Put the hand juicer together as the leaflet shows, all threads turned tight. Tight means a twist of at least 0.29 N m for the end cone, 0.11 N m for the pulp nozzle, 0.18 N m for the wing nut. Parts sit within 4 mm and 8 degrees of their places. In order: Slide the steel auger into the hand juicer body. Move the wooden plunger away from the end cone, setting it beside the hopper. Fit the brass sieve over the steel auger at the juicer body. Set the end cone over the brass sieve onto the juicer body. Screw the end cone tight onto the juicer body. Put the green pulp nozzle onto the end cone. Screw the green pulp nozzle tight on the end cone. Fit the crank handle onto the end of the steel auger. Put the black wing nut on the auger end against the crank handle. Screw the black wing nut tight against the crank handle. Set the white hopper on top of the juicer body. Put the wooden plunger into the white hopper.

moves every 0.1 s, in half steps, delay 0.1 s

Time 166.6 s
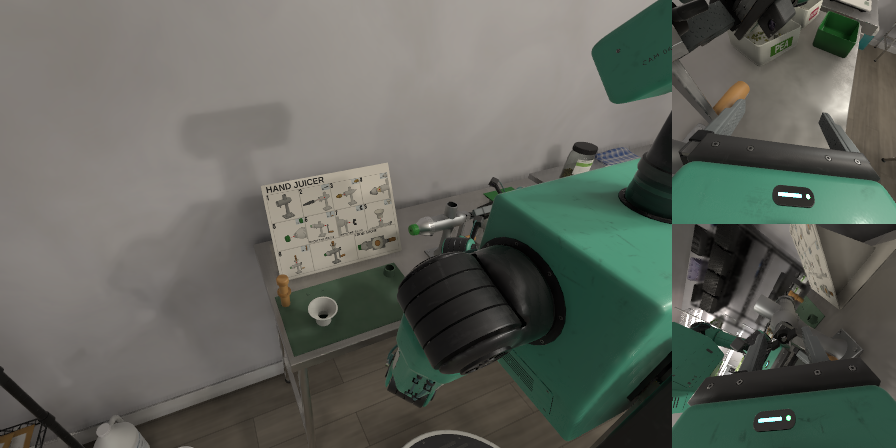C537 R602664476406500465475568568052e708632426 L617689460566553554563500422110e537677351

R500496496600500539500e489524489
R498498498600500539500
R498498498600500537500
R498498496602500537460
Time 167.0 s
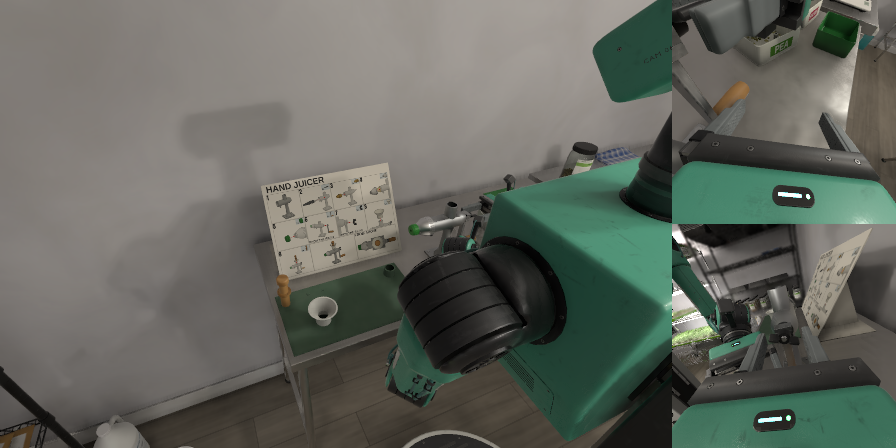C537 R602664476406500465465488593052e706639422 L617689460566553554563500422110e537677351

R500496498602500539460
R498498498596500537460e485528487
R500500498563500525478
R498498496520500509500
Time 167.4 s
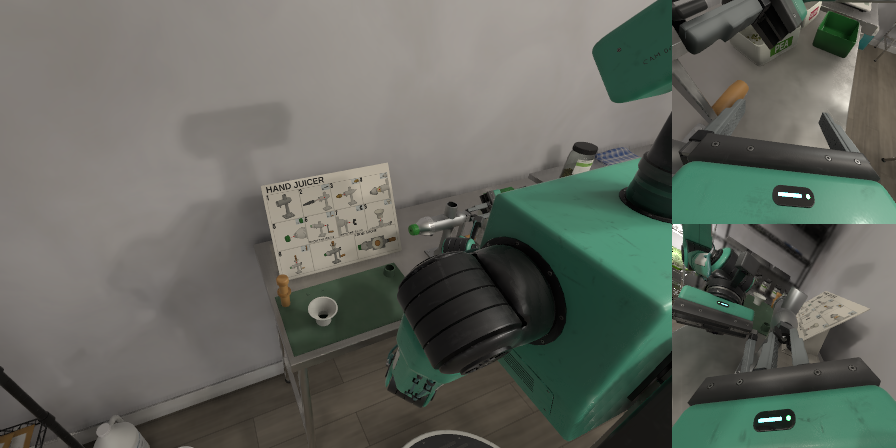C537 R602664476406500465475429566017e704644419 L618689460566553554563500422110e537677351

R498498496467500488500
R498498496424500470500
R498498496402500461500
R498498496398498461500
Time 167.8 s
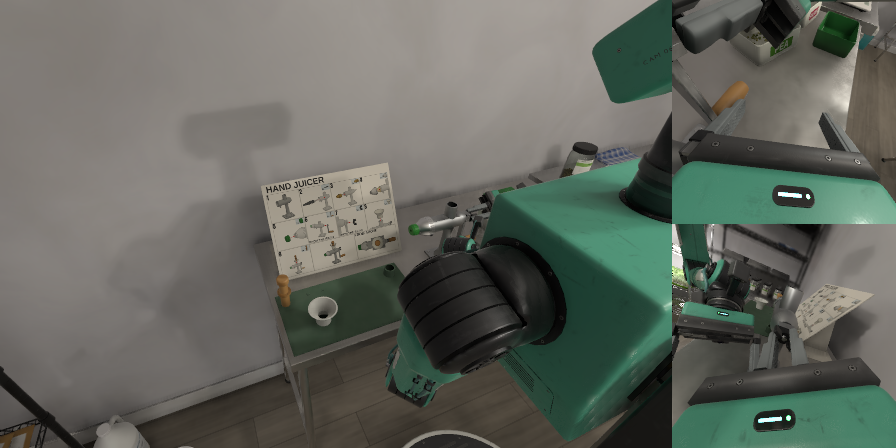C537 R602664476406500466469458585017e705642420 L618689460566553554563500422110e537677351

R498498496398498461500e507468522
R498498496398498461500
R498498494398498461500
R498498494398498461500
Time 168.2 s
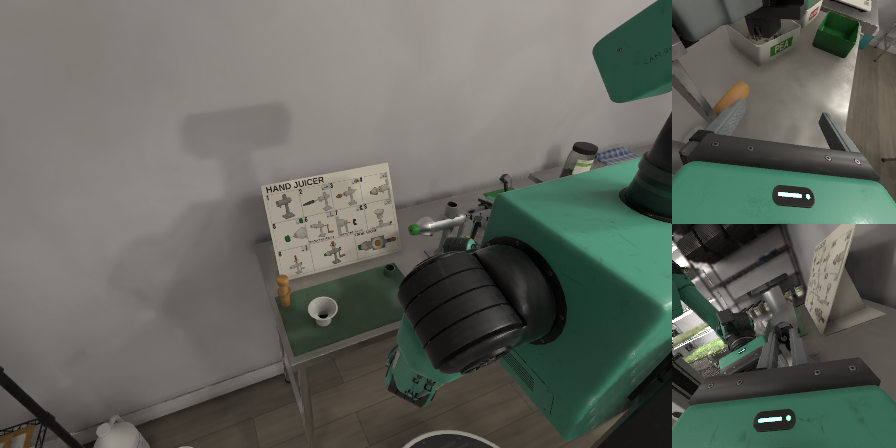C537 R602664476406500465467535588017e707636424 L618689460566553554563500422110e537677351

R498498494400498459500
R498498494400498459500e501470522
R496498496398498461500
R496498496398500461500
